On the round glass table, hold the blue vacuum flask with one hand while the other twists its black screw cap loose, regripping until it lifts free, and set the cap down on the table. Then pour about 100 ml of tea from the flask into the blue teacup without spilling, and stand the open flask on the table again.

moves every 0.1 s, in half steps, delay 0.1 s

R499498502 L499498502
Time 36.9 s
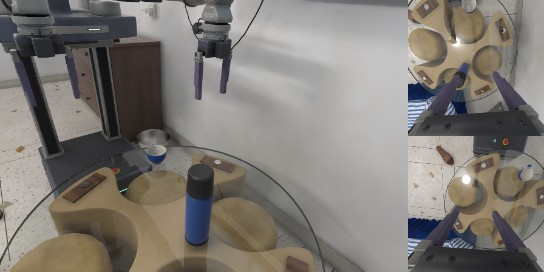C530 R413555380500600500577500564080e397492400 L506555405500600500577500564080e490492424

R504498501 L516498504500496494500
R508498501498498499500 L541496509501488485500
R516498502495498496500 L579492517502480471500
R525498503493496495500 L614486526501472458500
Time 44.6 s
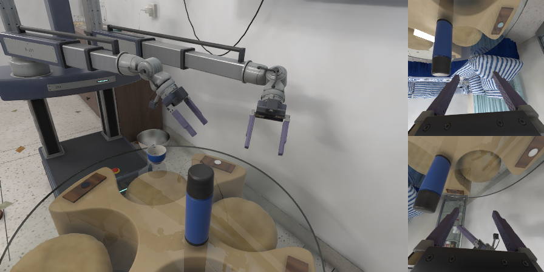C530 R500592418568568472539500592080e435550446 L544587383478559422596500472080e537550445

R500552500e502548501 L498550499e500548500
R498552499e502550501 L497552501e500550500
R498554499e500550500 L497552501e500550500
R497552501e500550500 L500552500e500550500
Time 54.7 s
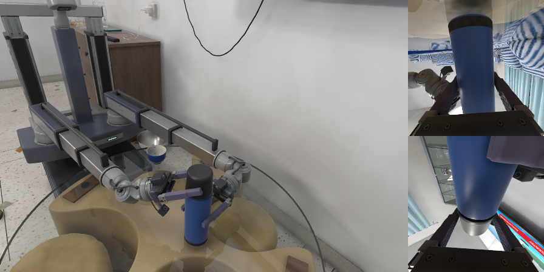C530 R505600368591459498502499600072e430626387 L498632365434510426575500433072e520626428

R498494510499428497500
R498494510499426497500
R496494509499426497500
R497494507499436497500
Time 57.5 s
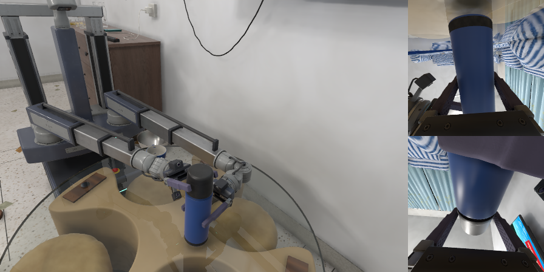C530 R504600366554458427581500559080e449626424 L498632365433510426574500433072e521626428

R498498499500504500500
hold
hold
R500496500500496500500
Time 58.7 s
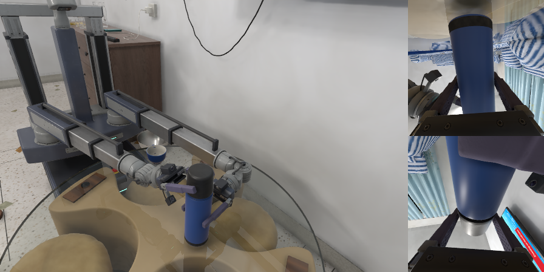C530 R504600367578459453552500585073e435626410 L498632365434510426575500433072e521626428

R502494507499448497500
R502494507499436497500
R501494509499430497500
R501494509499426497500
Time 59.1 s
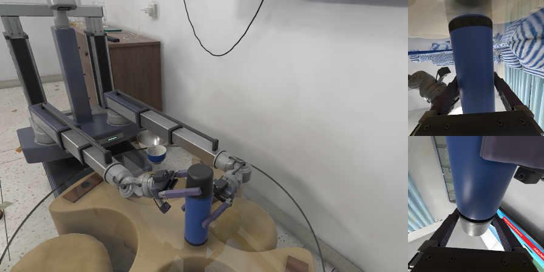C530 R505600368590459484517500598073e430626392 L498632365434511426575500433072e520626428

R498494510499428497500
R496494509499428497500
R496494509499428497500
R495494509501428498500
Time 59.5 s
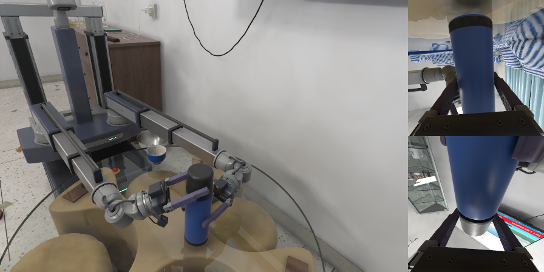C530 R505600370585459533464500593073e435626368 L498633365434511426574500433072e521626428

R495494507501438498500
R494494504501452498510 L500496500
R497494503501472498500
hold
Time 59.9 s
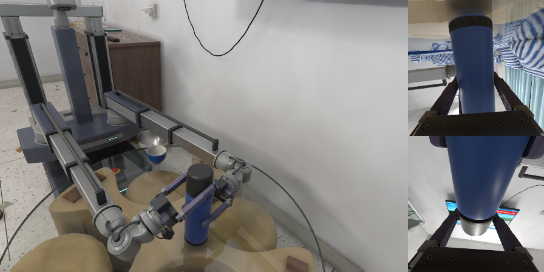C530 R504600371569459559435500576073e444626353 L498633365434511426574500433072e521626428

R498494499
hold
R498494499
R500496500501502498500
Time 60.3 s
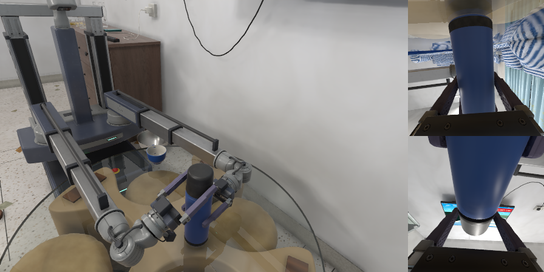C530 R504600371569458560434500575080e445626352 L498632365434511426574500433072e521626428

R503496499501534498500
R507496494500574500500
R505498493500602500500
R502498490500610500500
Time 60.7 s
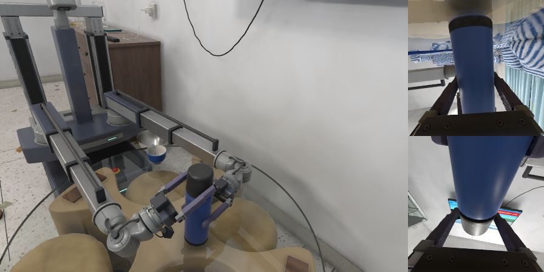C530 R505599370586458529468500595080e435626370 L498632365434511426574500433072e521626428

R498498489500600500500
R495500490502584501500
R495500490502572501500
R496500492502566501500
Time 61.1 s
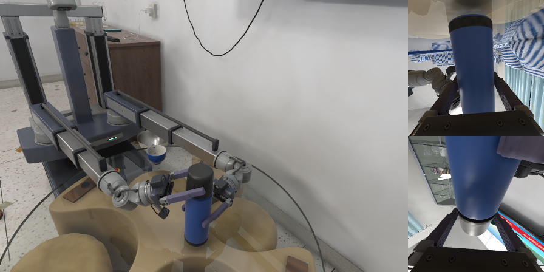C530 R505599368589457482520500598080e431626399 L498632365434511426574500433072e521626428

R496502494501556503500
R498502495501548503500
R497500497500546500500
R497498497500546500500
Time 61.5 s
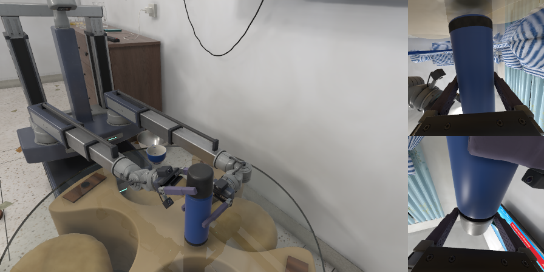C530 R504600367576458451554500584080e437626413 L498632365434511426574500433072e521626428

R495498496500548500500
R494500493500552500500
R495502496502546501481
R495502496502528501500
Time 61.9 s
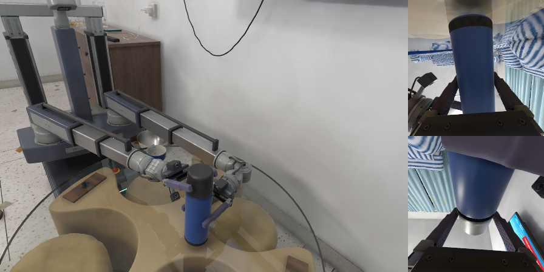C530 R504600366557458429578500563080e448626424 L498632365434511426574500433072e521626428

hold
hold
hold
hold
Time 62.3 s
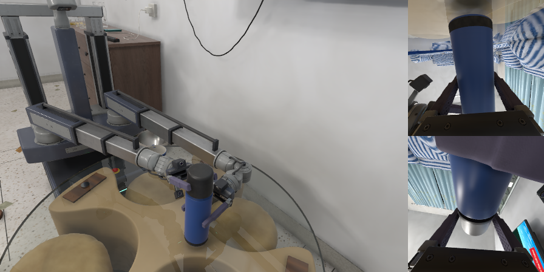C530 R503600366551458425583500556072e449626425 L498632365433511426574500433072e521626428

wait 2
R502498501500486500500
R503496503500472500500
R503496503498462499500
R502496505498458499500
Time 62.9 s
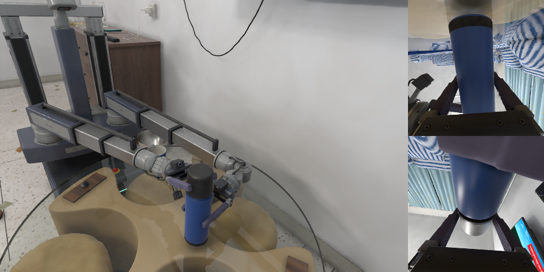C530 R504600366562458433573500568072e444626421 L498632365434511426575500433072e521626428

R502496505498456499500
R500496504498456499500
R500496504499456497500
R500496504498456499500
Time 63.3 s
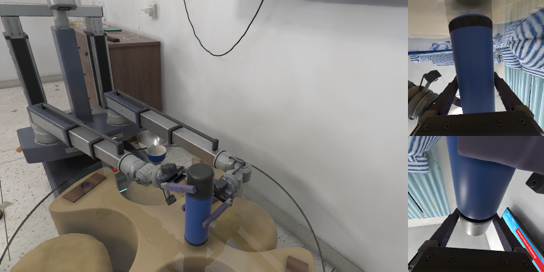C530 R504600367579459454550500586072e435626410 L498632365434511426575500433072e521626428

R502494505499448497500
R502494507499440497500
R501494509499432497500
R501494509499428497500
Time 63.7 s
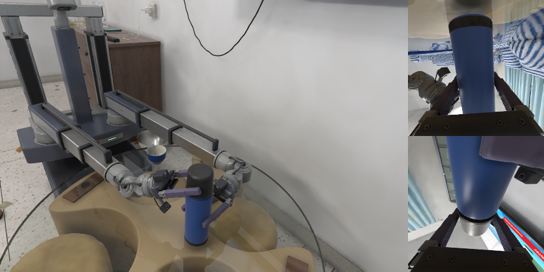C530 R505600368590459487514500599072e430626393 L498633365434511426574500433072e521626428

R498496510499426497500
R498496510499428497500
R496496509501428498500
R496496509501428498500
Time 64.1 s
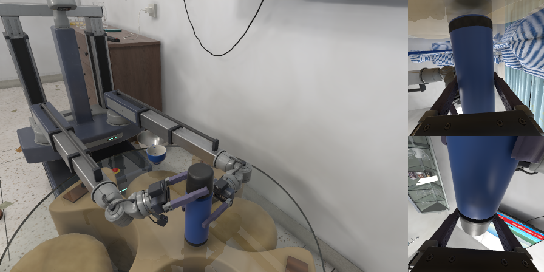C530 R505600370587459526472500596072e434626369 L498633365434511426574500433072e521626427

R495496507501436498500
R496496505501450498510
R497496503501468498500
hold
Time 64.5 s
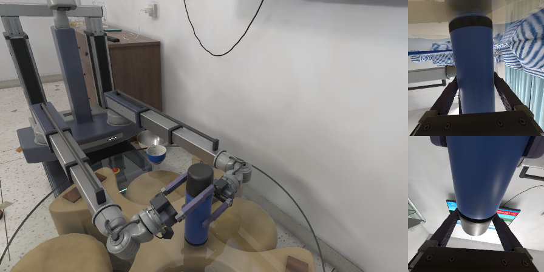C530 R504600371571459557437500578072e444626353 L498633365433511426574500433072e521626427

R497496501501496498500
hold
hold
hold
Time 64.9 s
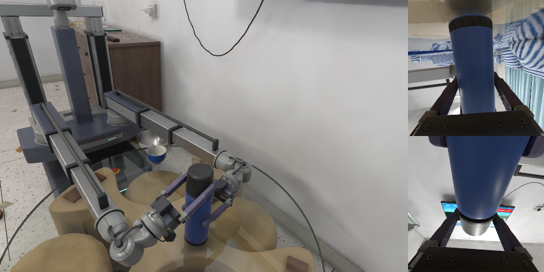C530 R504600371569459559435500576072e445626353 L498633365434511426574500433072e521626427

hold
hold
R503494499501526498500
R506496496501566498500
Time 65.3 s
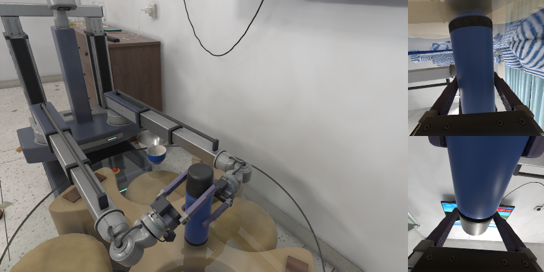C530 R504600370571458556438500579080e443626354 L498633365433511426574500433072e521626428

R505496493501598498500
R502496490500610500500
R499498487500602500500
R497500490502586501500
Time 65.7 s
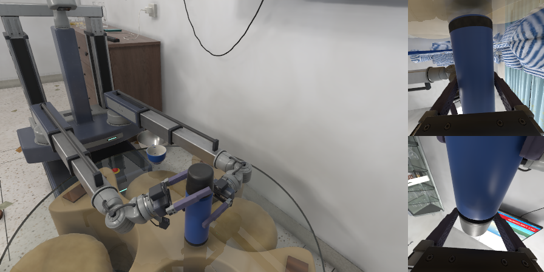C530 R505599369590457508491500600080e431626386 L498633365433511426574500433072e521626427

R497500490502574501500
R496500492502566501500
R496502494500558500500
R498502495499550502500
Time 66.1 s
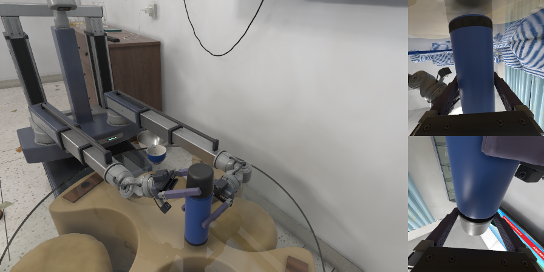C530 R504599367583458465539500592080e433626407 L498633365433511426574500433072e521626427

R497500497500546500500
R497500497500546500500
R495498496500546500500
R495498496500550500500
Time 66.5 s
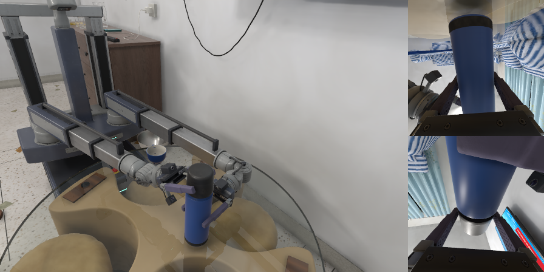C530 R504600367569458441565500576080e441626418 L498633365433511426574500433072e521626427

R493500495502550501481
R495502496502534501500
hold
hold
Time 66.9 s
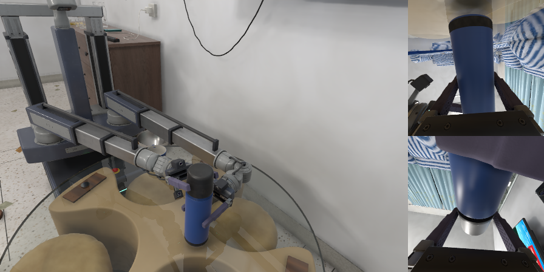C530 R503600366552458425582500557080e449626425 L498633365433511426574500433072e521626427

hold
hold
R500498500500496500500
R501498503500484500500
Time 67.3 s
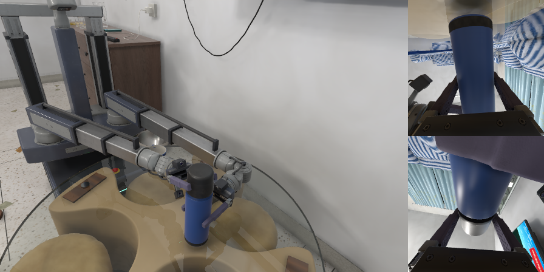C530 R503600366551458425583500556071e449626425 L498633365434511426574500433072e521626427

R503496503500470500500
R503496503498460499500
R503496503498456499500
R502496505498456499500
